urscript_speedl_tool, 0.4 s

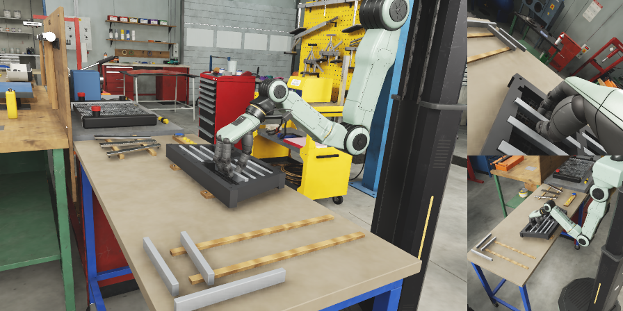R 16 332 1003, -4 100 -1, -88 -4 -48, 11, tips 19 40 149, 31 69 150, 8 69 151, -13 52 67. Base. Camera 398, 1 28 96, 100 -5 0

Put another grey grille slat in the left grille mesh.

speedl(in_tool([0.008, 0.010, -0.069, 0.00, 0.00, 0.02]), a=5)
rq_move(197)
set_thumb([0.000, -0.018, 0.000])
set_index([0.000, 0.024, 0.000])
set_middle([0.000, 0.022, 0.001])
set_ring([0.000, -0.008, 0.017])
set_base([0.000, 0.000, 0.000])
